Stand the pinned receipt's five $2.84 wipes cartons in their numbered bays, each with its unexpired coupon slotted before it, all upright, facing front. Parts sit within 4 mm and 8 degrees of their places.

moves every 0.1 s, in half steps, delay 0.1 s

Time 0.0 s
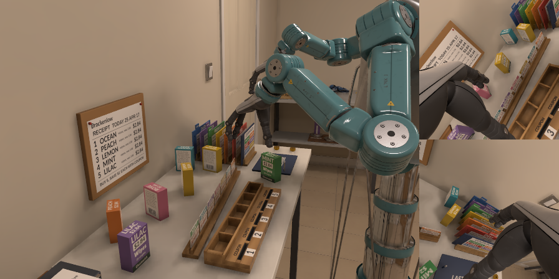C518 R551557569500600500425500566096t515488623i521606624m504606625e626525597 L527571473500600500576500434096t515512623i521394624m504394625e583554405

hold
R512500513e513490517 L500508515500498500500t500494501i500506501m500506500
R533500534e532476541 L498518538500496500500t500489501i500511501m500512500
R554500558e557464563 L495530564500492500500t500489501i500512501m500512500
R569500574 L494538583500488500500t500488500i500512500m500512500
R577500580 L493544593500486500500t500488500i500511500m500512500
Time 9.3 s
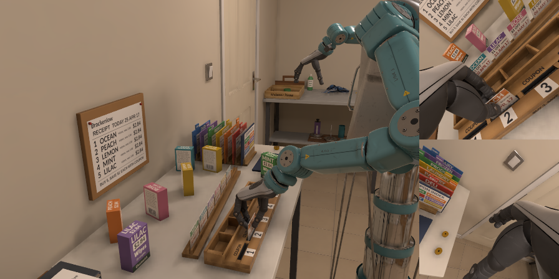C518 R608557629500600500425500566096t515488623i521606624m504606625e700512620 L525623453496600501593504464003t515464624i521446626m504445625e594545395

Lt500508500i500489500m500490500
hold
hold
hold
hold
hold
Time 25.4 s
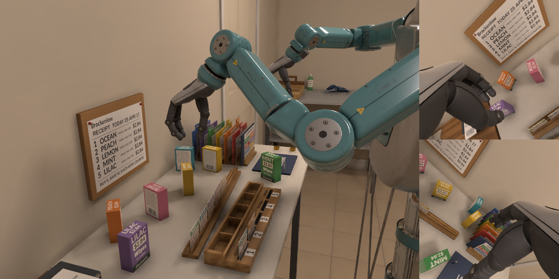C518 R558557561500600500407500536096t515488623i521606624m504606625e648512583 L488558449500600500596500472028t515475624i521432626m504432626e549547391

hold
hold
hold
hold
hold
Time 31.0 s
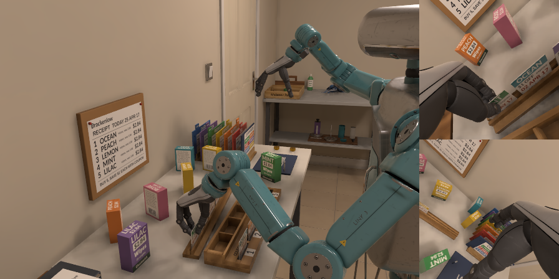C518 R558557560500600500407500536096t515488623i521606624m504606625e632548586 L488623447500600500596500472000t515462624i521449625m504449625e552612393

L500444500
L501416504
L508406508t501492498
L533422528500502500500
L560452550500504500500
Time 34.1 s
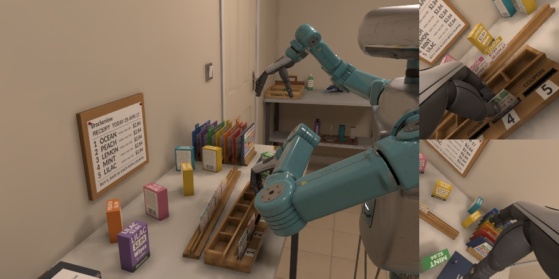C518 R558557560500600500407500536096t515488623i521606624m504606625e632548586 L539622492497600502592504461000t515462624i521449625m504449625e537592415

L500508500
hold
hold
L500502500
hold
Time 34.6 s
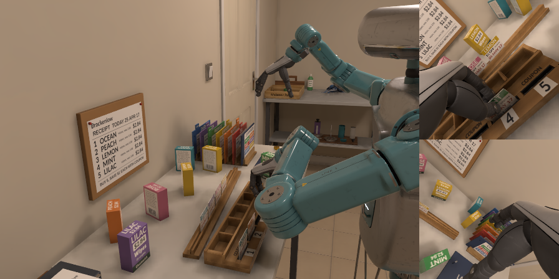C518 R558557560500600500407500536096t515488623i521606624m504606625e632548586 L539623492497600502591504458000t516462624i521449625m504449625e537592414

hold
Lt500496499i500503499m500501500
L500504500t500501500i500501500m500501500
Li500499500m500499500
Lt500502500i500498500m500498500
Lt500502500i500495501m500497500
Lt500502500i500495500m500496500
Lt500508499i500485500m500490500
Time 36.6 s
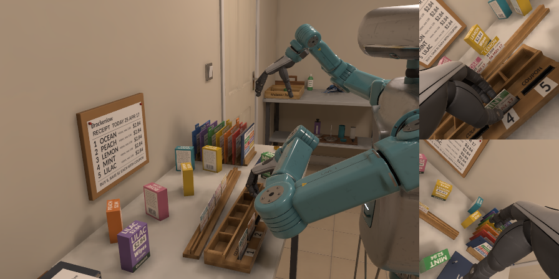C518 R558557560500600500407500536096t515488623i521606624m504606625e632548586 L539621492497600502591504458023t515472624i521435625m504434625e537592414

L466446535498496499500e472420533
L447458556497492497500e481422543
L437478570499490498500e496442551
L430492576499488498500e509466556
L428500576499488498500e519480561
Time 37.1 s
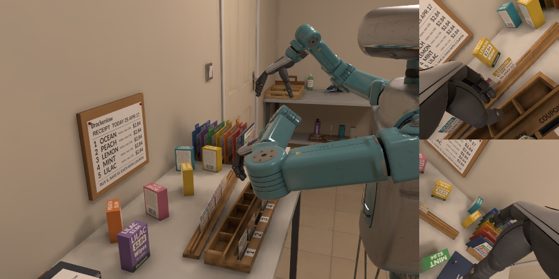C518 R558557561500600500407500536096t515488623i521606624m504606625e632548586 L528611504498600500593502463023t515472624i521435625m504434625e531574423

L431506573499490498500e524478562
L434512569500490500500e526466561
L445514557502492499500e524460556
L460516542502494501500e522474542
L476516525
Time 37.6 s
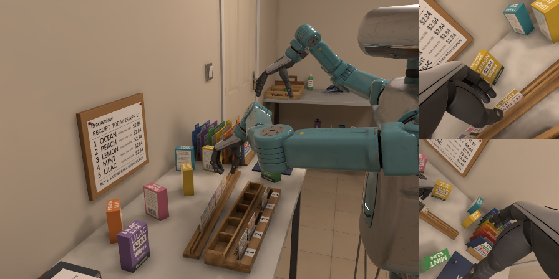C518 R558557561500600500407500536096t515488623i521606624m504606625e632548586 L511613521501600499596499472023t515472624i521435625m504434625e537566439

hold
hold
L500500500500500500500
hold
L500500500
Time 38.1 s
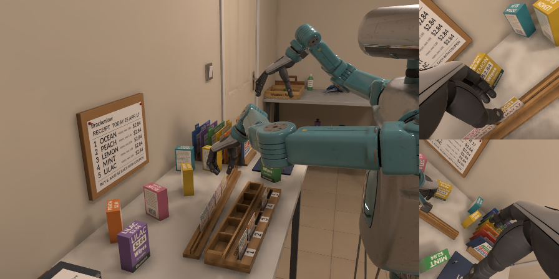C518 R558557560500600500407500536096t515488623i521606624m504606625e632548586 L509614523500600500596500472023t515472624i521435625m504434625e540565443

L499504498t500496500i500503500m500503500
L501520498t500494500i500505500m500505500
L504536499i501505500m500505500
L502542501t500495500i501505500m500505500
L502536499t500496500i500505500m500505500
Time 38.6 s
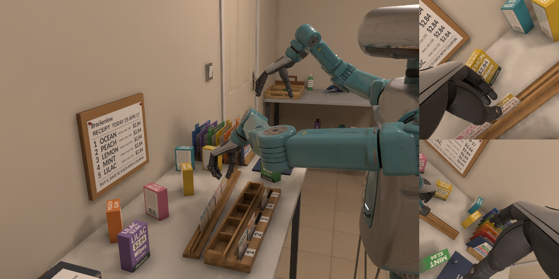C518 R558557560500600500407500536096t515488623i521606624m504606625e632548586 L510619523500600500596500472012t515467624i521440625m504439625e540567443

L502522499t500496500i500505500m500505500
Lt500496500i500506500m500506500
Lt500496500i500506500m500506500
Lt500495500
Lt500499499m500501499
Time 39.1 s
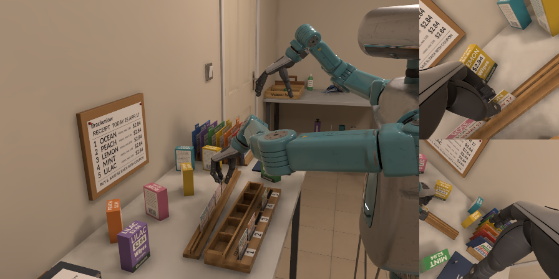C518 R558557560500600500407500536096t515488623i521606624m504606625e632548586 L510623523500600500596500472000t515462625i521447626m504447626e541570443

Lt500495498i499504498m500502498
Lt500492497i499506497m500503498
L500494500
L500470500
L502444493502502499500
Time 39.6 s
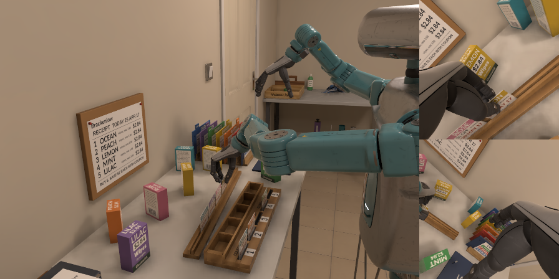C518 R558557561500600500407500536096t515488623i521606624m504606625e632548586 L510622523500600500596500472000t515461624i521448625m504448625e541570443

L516438462e464470454
L531448427500504500500
L539462404
L544472398499504498500
L548478397498506499500
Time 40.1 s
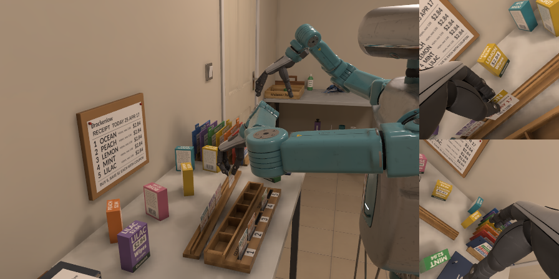C518 R558557560500600500407500536096t515488623i521606624m504606625e632548586 L517609508499600501595501470000t515461624i521448625m504448625e532565429

L547482395498506499500e475496411
L547484395e480494414
L546490398498504499500e487498416
L540516408498504499500e495512423
L535542424499504498500
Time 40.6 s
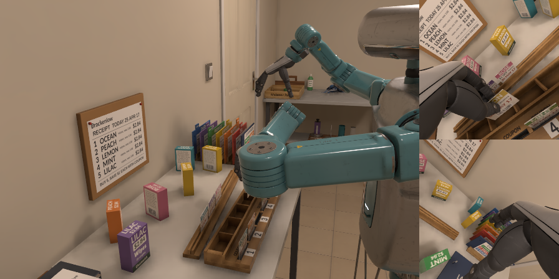C518 R558557560500600500407500536096t515488623i521606624m504606625e632548586 L529605482499600501594501465000t515461624i521448625m504448625e526565406

L522554452
L510548478
L503530495
hold
L500502500
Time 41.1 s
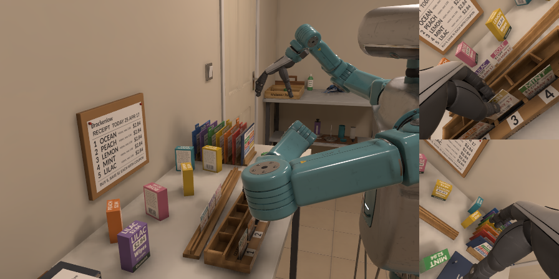C518 R558557561500600500407500536096t515488623i521606624m504606625e632548586 L533615473500600501593500464000t515461624i521448625m504448625e527571396

hold
hold
L500506500497498503500
L498512501495498505500
L499518502
L500520500
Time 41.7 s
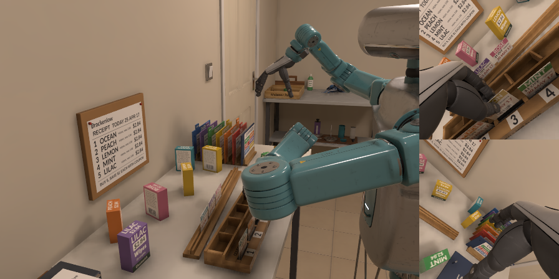C518 R558557561500600500407500536096t515488623i521606624m504606625e632548586 L532617473498600499594502465000t515461624i521448625m504448625e527571397

L500522500
L500522500
L500516500500506500500
L500510500500510500500
L498508501500508500500
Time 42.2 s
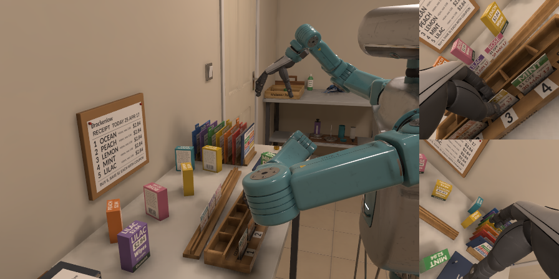C518 R558557561500600500407500536096t515488623i521606624m504606625e632548586 L532622473498600498593501464000t515461624i521448625m504448625e528574397

L500508500
Lt501492497
hold
hold
L500504500t501496499i500503499m500501499
Lt500500501i500501500m500501500
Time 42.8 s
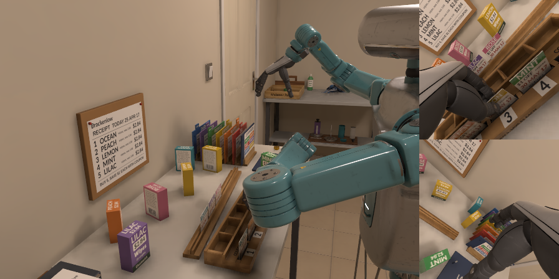C518 R558557560500600500407500536096t515488623i521606624m504606625e632548586 L532623473498600499592502460000t515460624i521448625m504448625e528575396

Lt500501500i500499500m500499500
Lt500501500i500498500m500498500
Lt500502499i500497500m500497500
Lt500503500i500497500m500497500
Lt500508500i500490500m500490500
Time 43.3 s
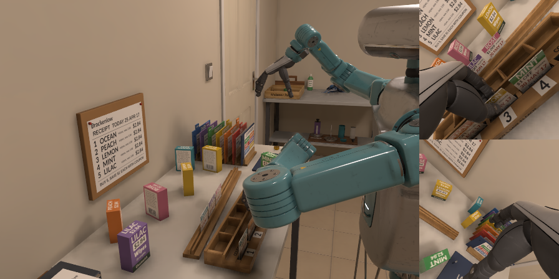C518 R558557561500600500407500536096t515488623i521606624m504606625e632548586 L532624473498600498592501460002t515463624i521446625m504446625e528575396

Lt500508500i500490500m500490500
Li500492500
hold
hold
hold
hold
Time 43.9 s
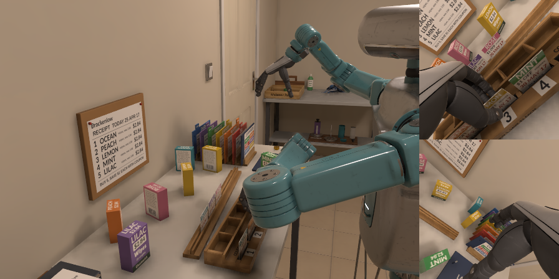C518 R558557560500600500407500536096t515488623i521606624m504606625e632548586 L532624473498600499592501460022t515471624i521435625m504435625e528575396

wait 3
L500484500e495484504
L500458500
L479442508499498498500
L445444520499494498500
L418460532499490498500
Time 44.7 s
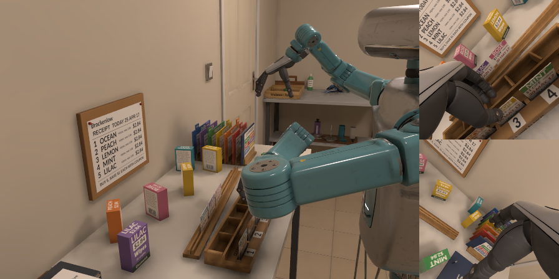C518 R558557560500600500407500536096t515488623i521606624m504606625e632548586 L529615474499600498592501461022t515471624i521435625m504435625e527570396

L403480538501488498500e497480518
L401496538502490499500e498488523
L402506536502490499500e499496527
L417514530502490499500e501502527
L440520521
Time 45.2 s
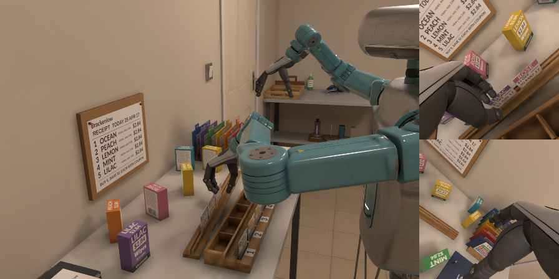C518 R558557560500600500407500536096t515488623i521606624m504606625e632548586 L505612483501600499596499471022t515471624i521435625m504435625e526566402

L466518512501496502500
L485510504501498502500
hold
hold
L502502499
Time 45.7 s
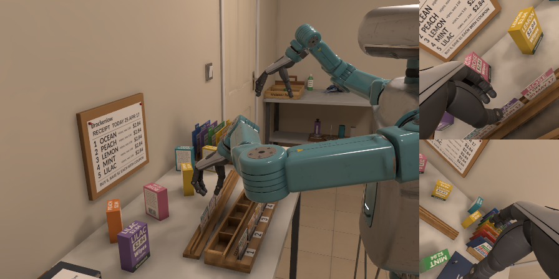C518 R558557560500600500407500536096t515488623i521606624m504606625e632548586 L498614486501600499596499473022t515471624i521435625m504435625e526567405

hold
hold
L504518499502502499500t500496500i500505500m500505500
L506536498
L504542499t500496500i500506500m500505500
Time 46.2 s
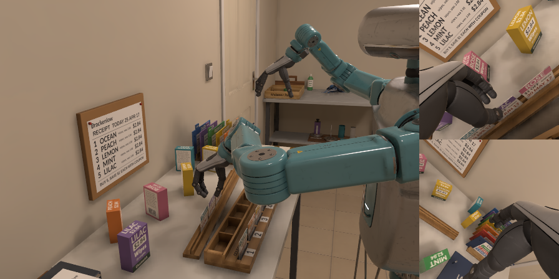C518 R558557561500600500407500536096t515488623i521606624m504606625e632548586 L499617485501600500596499472018t515470624i521437626m504437625e526568405

L500534500501500502500t500496500i500506500m500505500
L500522500i500506500m500505500
Lt500497500i500506500m500505500
Lt500496500i500506500m500505500
Lt500496500m500505500
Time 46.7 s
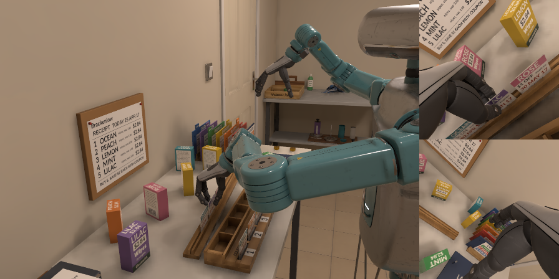C518 R558557560500600500407500536096t515488623i521606624m504606625e632548586 L499623485500600500596500472004t515465624i521446626m504445625e527572404

Lt500496500
Lt500498500m501501500
Lt500497499i500506498m501501499
L502496499t501493497i499508497m500503498
L505472503m500503498
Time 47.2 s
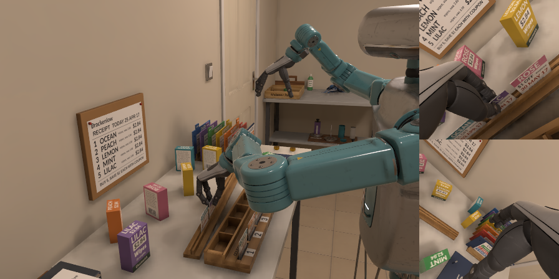C518 R558557560500600500407500536096t515488623i521606624m504606625e632548586 L499623485500600500596500472000t515462624i522449626m504448625e527572404

L513446509t501492498m500503499e493470506
L542436523500502500500e494464523
L571442538500504500500
L588452546500506500500t501492497
L593460549
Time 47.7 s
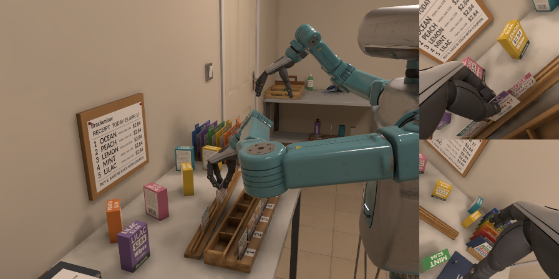C518 R558557560500600500407500536096t515488623i521606624m504606625e632548586 L510610491500600501595501470000t515462624i521450625m504449625e526566408

L596468552499504498500
L598474553499504498500
L598484553500504500500e523490575
L596498552500506500500e527480573
L583526545e528486563
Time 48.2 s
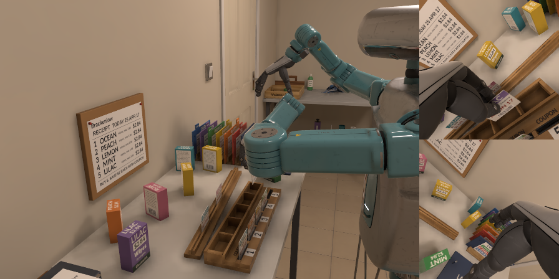C518 R558557560500600500407500536096t515488623i521606624m504606625e632548586 L535604505500600501594500466000t515462624i521450625m504449625e530563426

L568550535499504498500e527508551
L541558520500502500500
L517550510
L505528503
L502510499
